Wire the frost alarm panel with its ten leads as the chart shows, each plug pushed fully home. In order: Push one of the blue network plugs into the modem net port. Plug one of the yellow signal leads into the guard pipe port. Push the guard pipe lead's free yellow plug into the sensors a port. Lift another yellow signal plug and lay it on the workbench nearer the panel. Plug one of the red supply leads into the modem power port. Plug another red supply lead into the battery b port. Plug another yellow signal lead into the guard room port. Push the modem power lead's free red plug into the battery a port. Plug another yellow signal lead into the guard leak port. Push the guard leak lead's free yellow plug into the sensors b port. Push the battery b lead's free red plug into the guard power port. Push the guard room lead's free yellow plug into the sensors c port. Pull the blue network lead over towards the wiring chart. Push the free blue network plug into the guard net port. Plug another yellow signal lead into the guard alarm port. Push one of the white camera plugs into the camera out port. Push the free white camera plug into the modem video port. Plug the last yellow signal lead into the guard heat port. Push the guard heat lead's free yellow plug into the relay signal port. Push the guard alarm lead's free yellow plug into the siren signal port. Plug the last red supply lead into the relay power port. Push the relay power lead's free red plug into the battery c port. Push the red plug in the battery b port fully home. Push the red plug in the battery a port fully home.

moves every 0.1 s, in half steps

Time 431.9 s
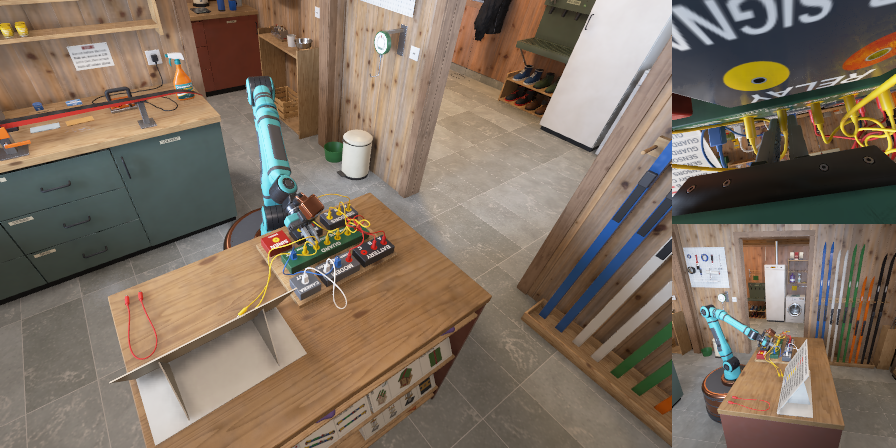C542 R491726471555548431578500562012

R498514500
R500498500500500500500
hold
hold
hold
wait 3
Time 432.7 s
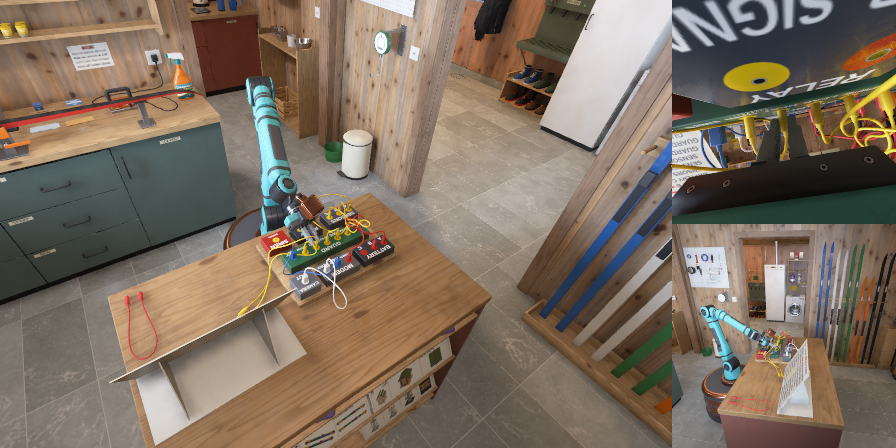C542 R491726471555548432578499562012

R500498500500500500512
hold
hold
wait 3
R499498504
R497496507
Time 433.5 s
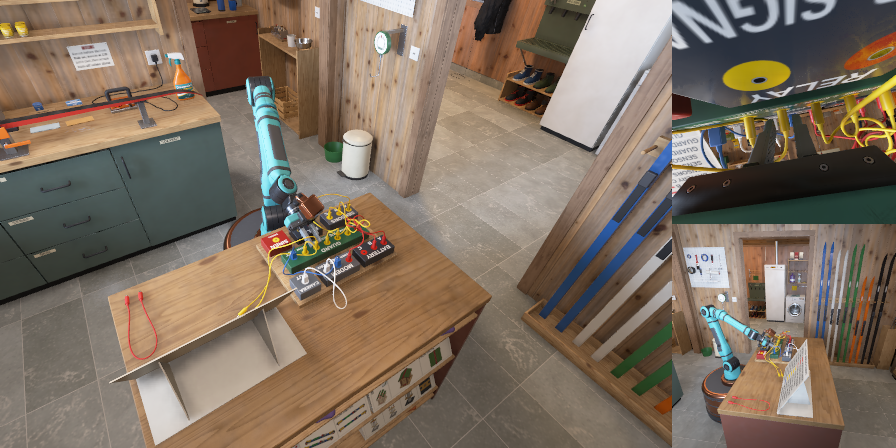C542 R491726471555548432578499562024

R494490509
R489480515
R484466520
R481446525500498502500
R482424522503496504500
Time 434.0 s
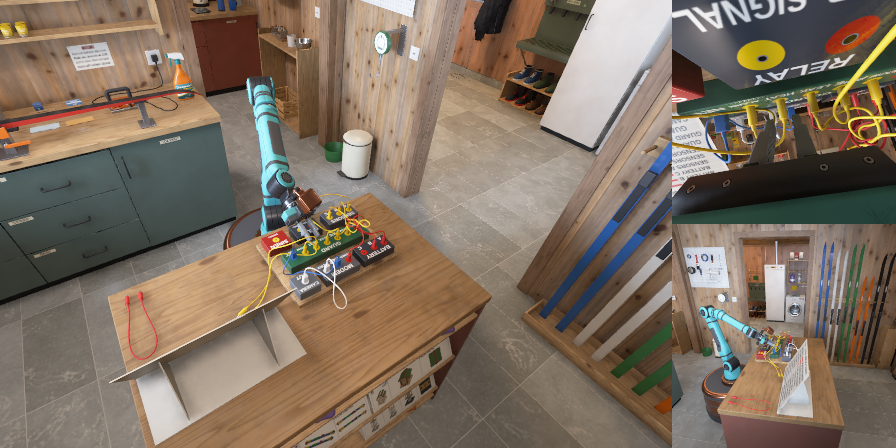C542 R489721474555549432578499562024

R486404511508488509500
R491392498515480515496
R490388480526466525500
R483392467532454536500
R465412450537442547500
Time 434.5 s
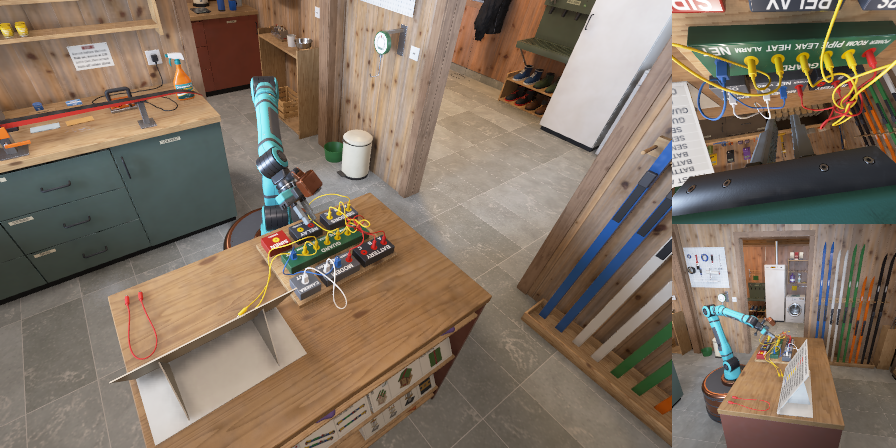C542 R487699472558566451564501577020

R443432441536432554500
R414462430533424558500
R390484423527420562500
R370502417519418563500
R361514415512416565500
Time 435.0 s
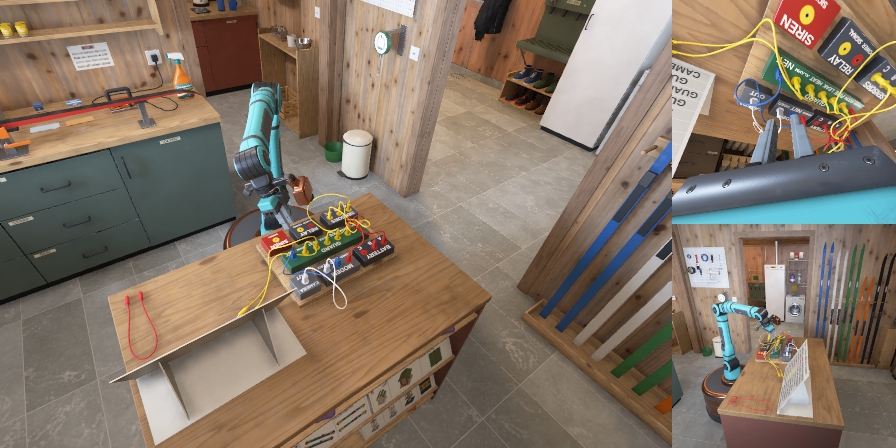C542 R467693457538592492515502599020

R364524408503416565500
R375534404497414564500
R392544396490414561500
R411554390484414559500
R433564385476414552500
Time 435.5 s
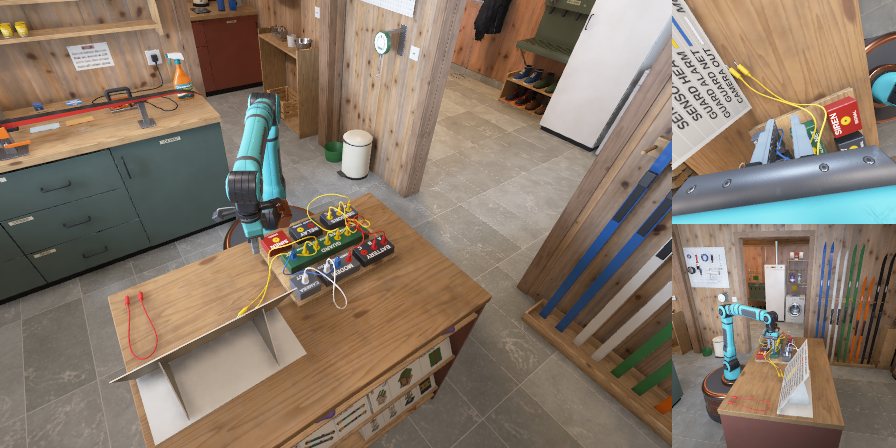C542 R444702436497600497457501590020

R449574386471416547500
R466580397471424539500
R475586411472436532500
R486588433478452521500
R491590455482466514500
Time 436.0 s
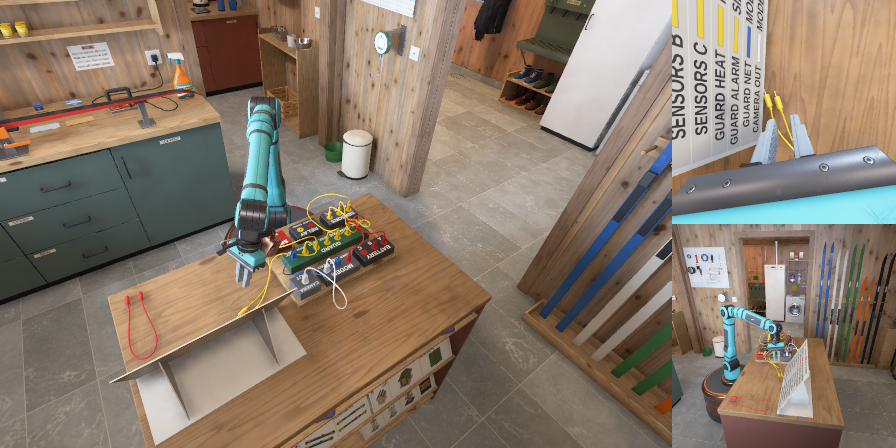C542 R437718417480595475421500561020

R497582476489480506500
R500572490
R502552498
R502534502
R500518502
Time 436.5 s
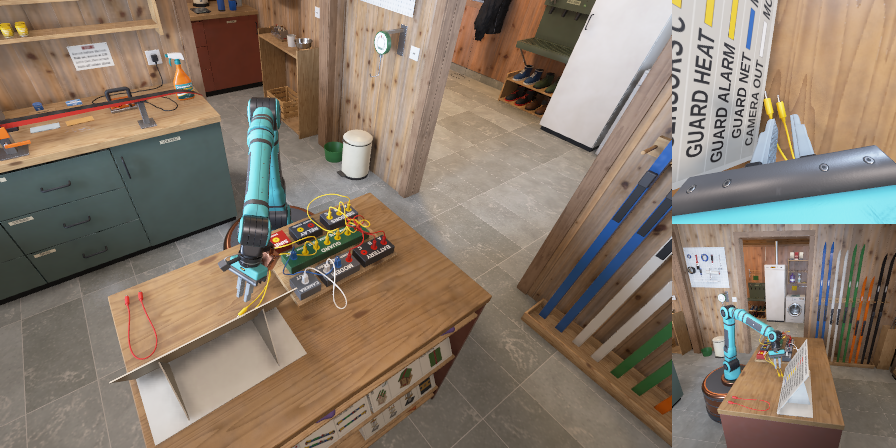C542 R437731415480593470417500556020

R500508502
hold
hold
hold
R502506502
R502514502
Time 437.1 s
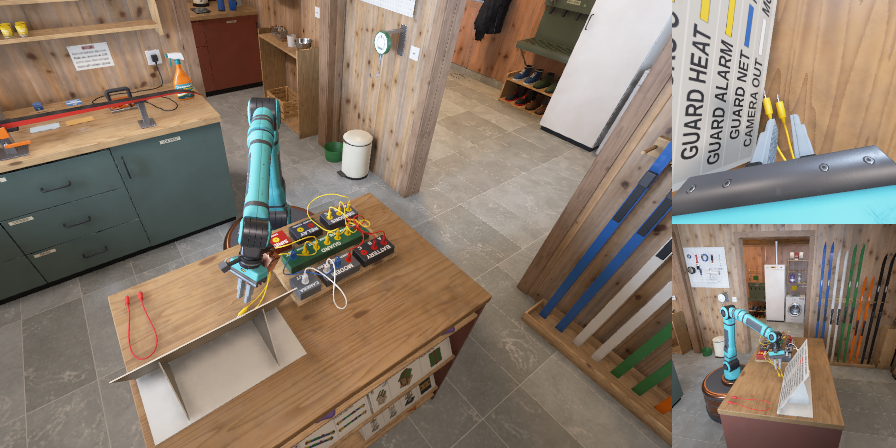C542 R437732415480593470417500556020

R504526501500498502500
R504536501
R504540501
R502540502
R502534502
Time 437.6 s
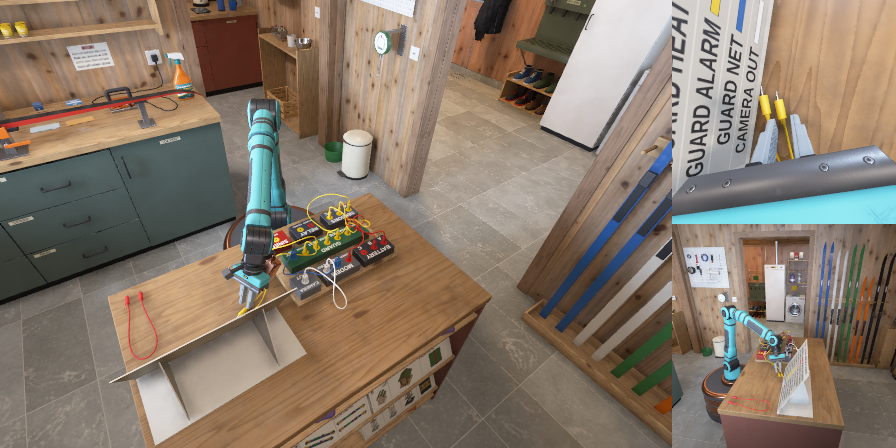C542 R438740415480593470417500555020

R500526502
R500516502
hold
R499502504
hold
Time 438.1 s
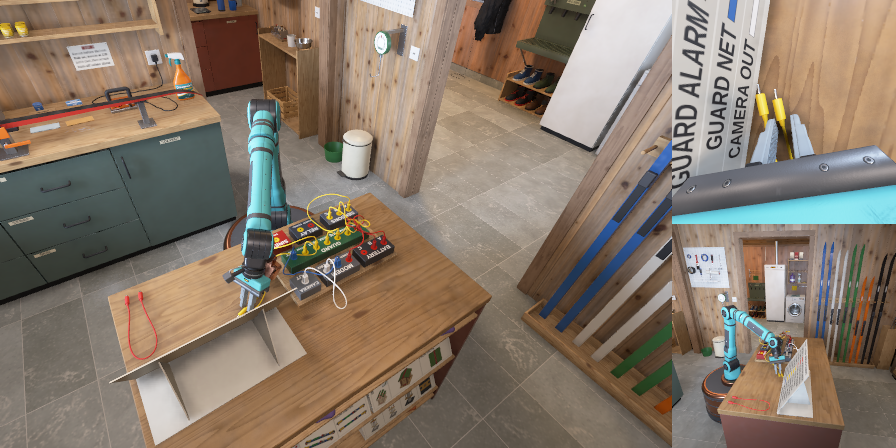C542 R438743415480593470417500555020

R495498503
R492498500
R489498496
R488498492
R488498490
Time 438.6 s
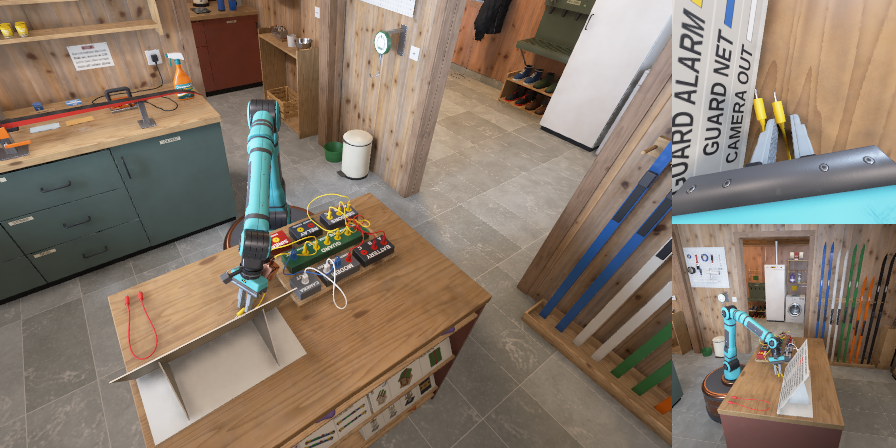C542 R436743414480593470417500555020

R489496488
R492496489
R494496489
hold
hold
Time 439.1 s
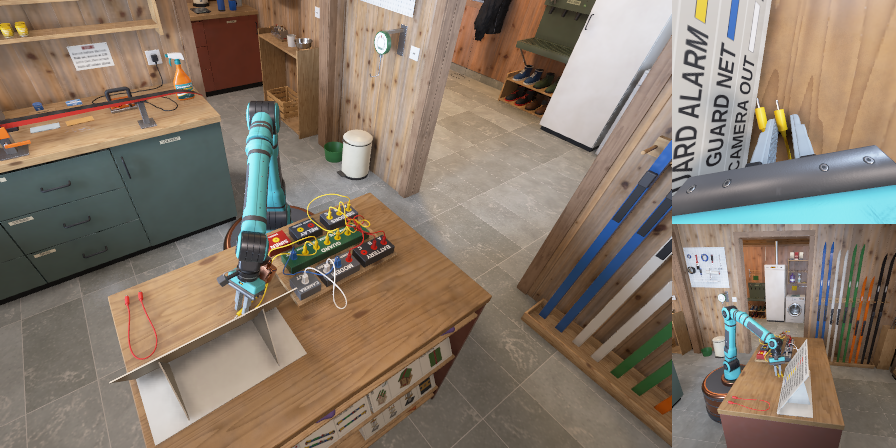C542 R434743412480593470417500555020

hold
R498498502500500500480
hold
hold
R500498502
R500496502
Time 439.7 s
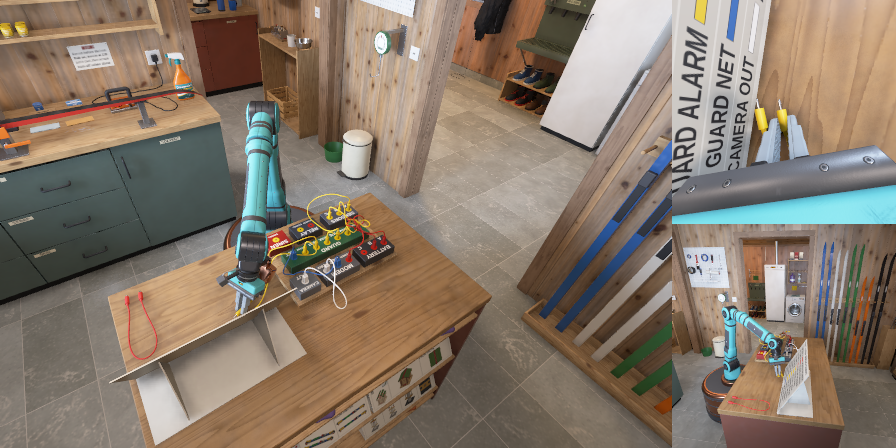C542 R434743412480593470417500555012

R500488502
R500476502
R500456502
R500442502
R500442502
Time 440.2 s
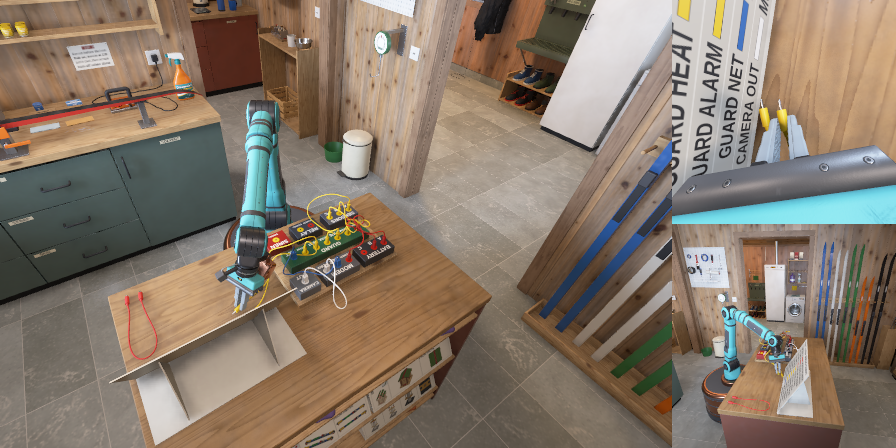C542 R434738412480593470417500555012

R500452502
R500470502
hold
hold
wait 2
R500492502
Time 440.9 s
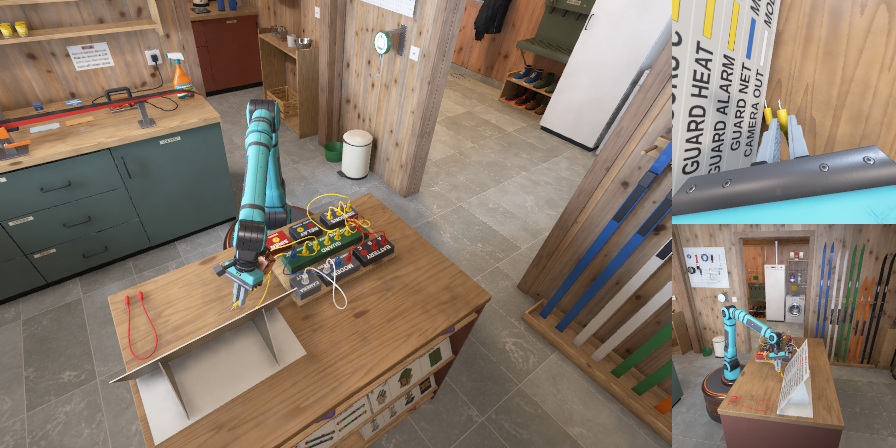C542 R434732412480593470417500555012

R500484502
R500472502
R501460504
R501446504
R502434508502502498500
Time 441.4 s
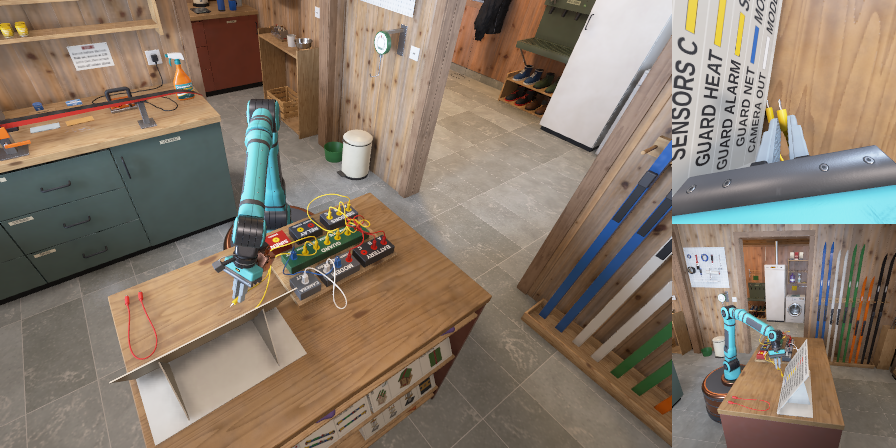C542 R434728412480593470417500555012

R503426524509506494500
R508424545518514486500
R512424575528524478500
R521426602538532467500
R534430630544544458500
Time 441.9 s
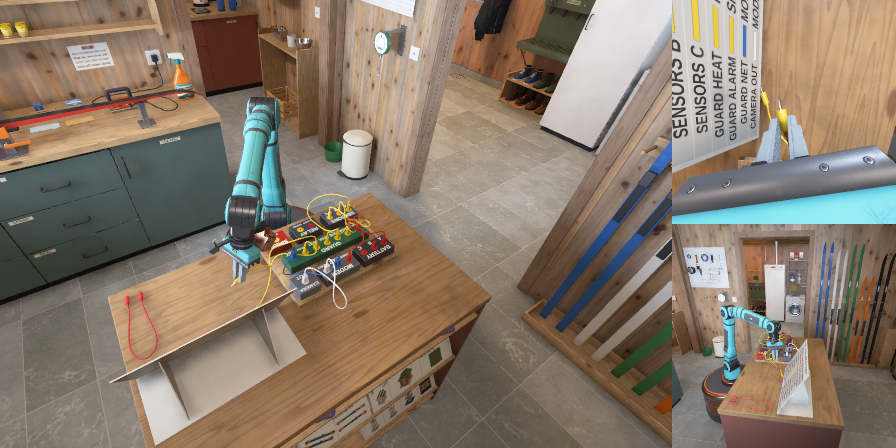C542 R436712422488598484423501564012

R548436649547554451500
R562442659544566446500
R575448660539572443500
R584452658530576440500
R590458655524580438500
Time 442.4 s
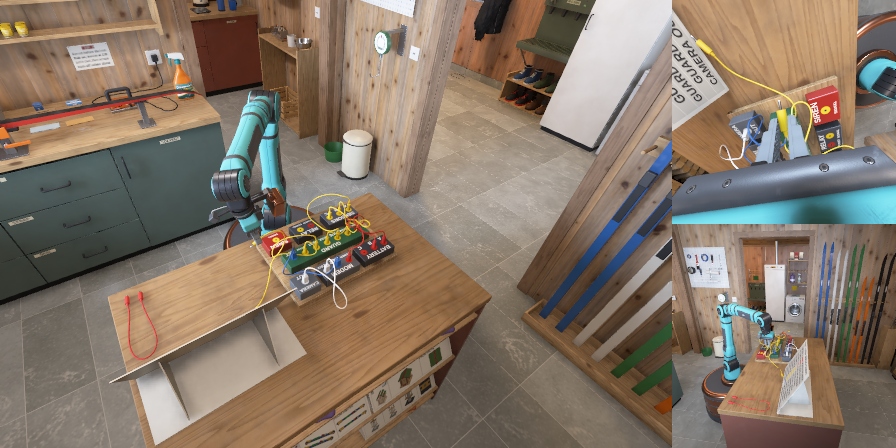C542 R448701452524597509459501591012

R591466649517580437500
R589478639511580434500
R584496625502578432500
R579516612493578430500
R570538598485574430500
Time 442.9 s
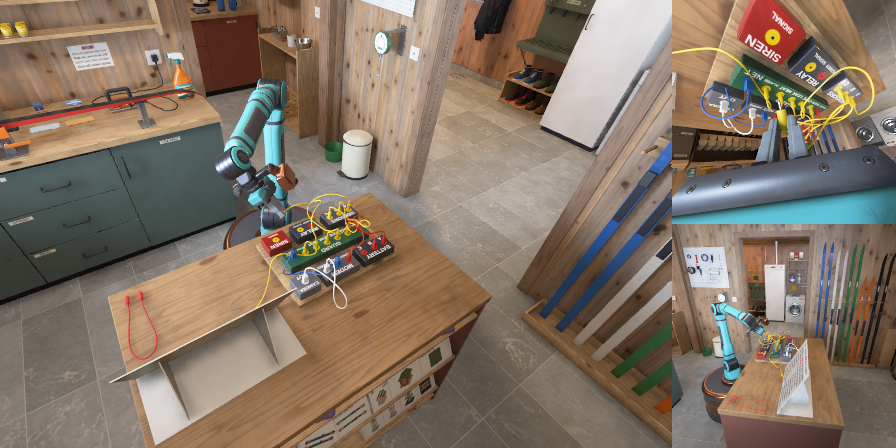C542 R465697479565575490514501599012

R560556583480568433500
R547572566480558443500
R533578550480548455500
R520576535485534468500
R511568524490524480500
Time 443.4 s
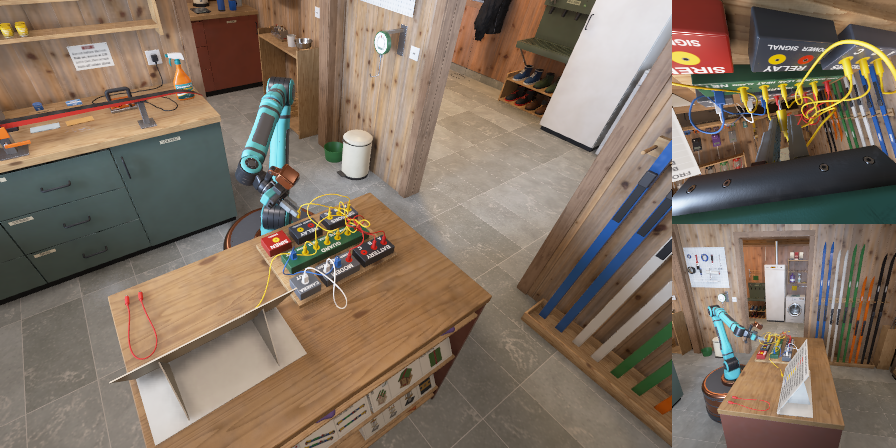C542 R475710492578543454550500586012

R505552513
R501534506497506496500
R500520502
hold
R500504500
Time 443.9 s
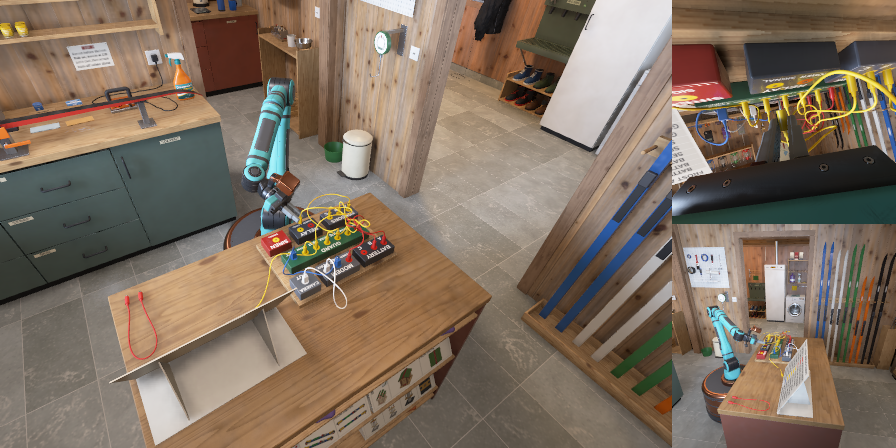C542 R476718494577539449555500583012

hold
hold
hold
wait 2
R498500500500500498500
R498504500497500496500
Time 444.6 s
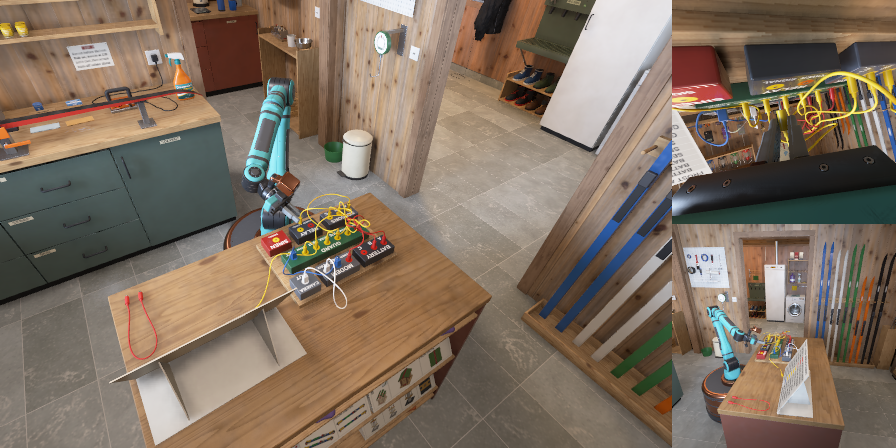C542 R476718494577539449555500583012

R496506499496500493500
R498510500
R498512500
R500512500
R498512500
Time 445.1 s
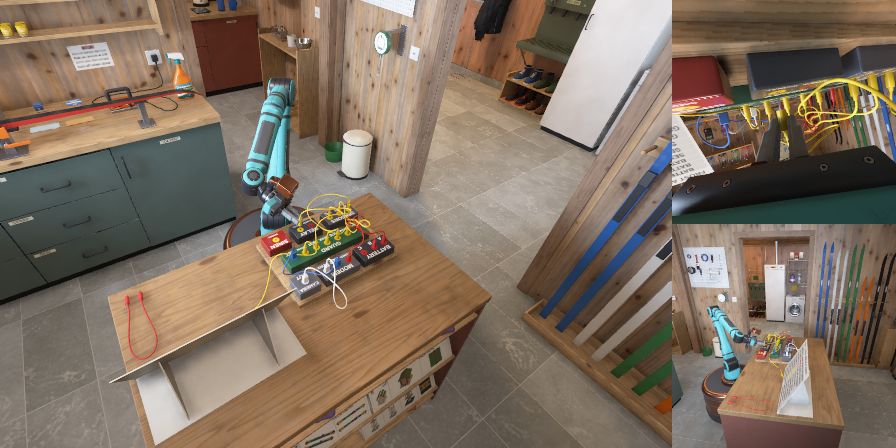C542 R476720494578535448555500583012

R498514500
R498514502
R500514502
R500512502
R500512500
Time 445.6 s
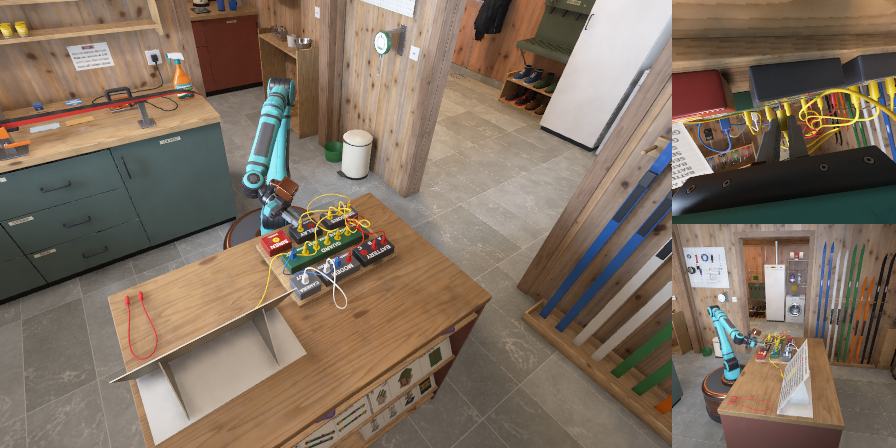C542 R476723494578535448555500583012

R498514500
R500516500
R500516500
R500518500
R500520500
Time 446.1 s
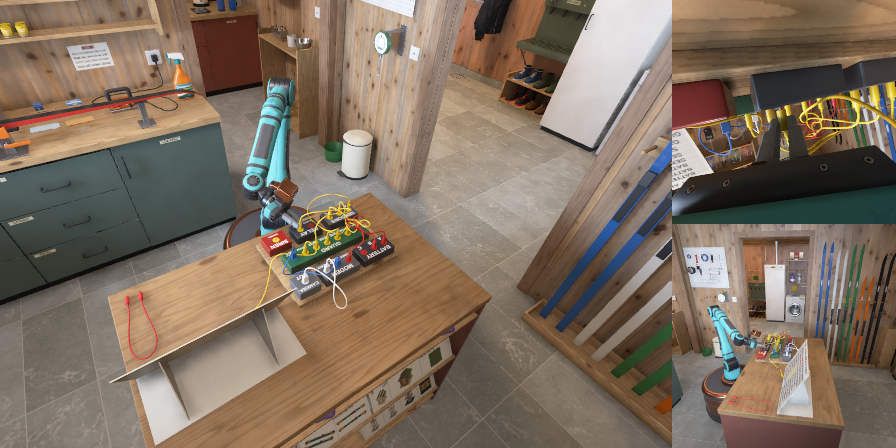C542 R476725494578534448555500583012

R500522500
R500518500
R500500500500500500500
R500500500502500502500
R500500500503500504500
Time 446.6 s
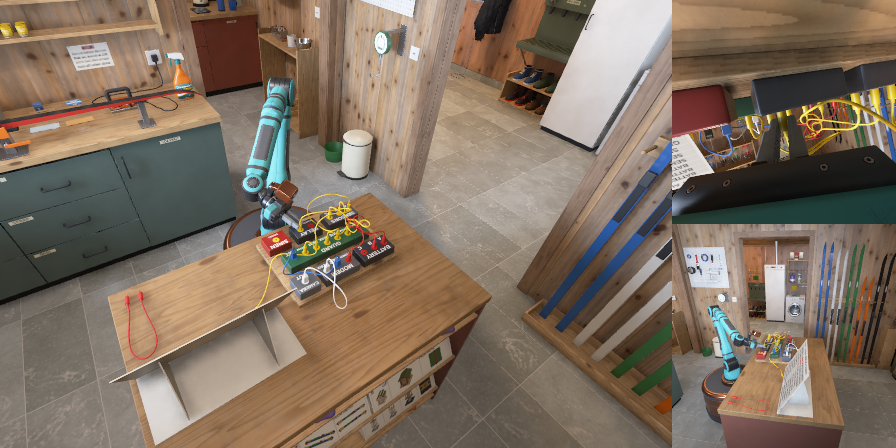C542 R476726494579533448555500583012

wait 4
R498500500500500502500
hold
hold
hold
R498498500
R498498500500500502512
hold
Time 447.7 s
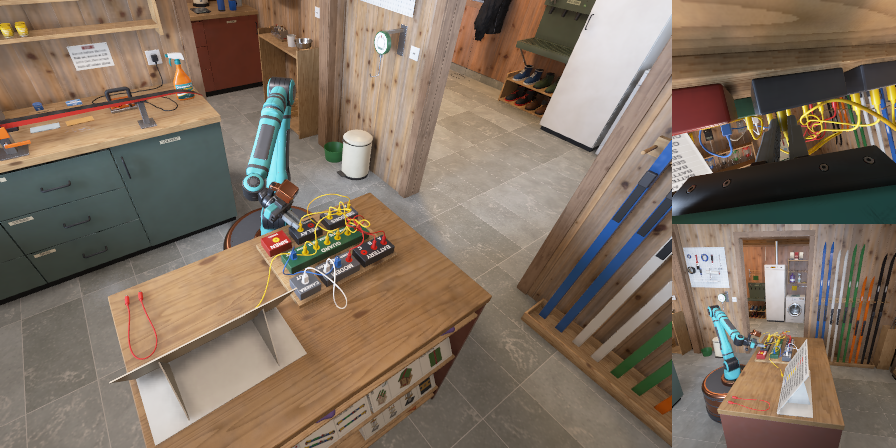C542 R476726494578535448555500583015

hold
R500498500
hold
hold
R498500502
R495496505
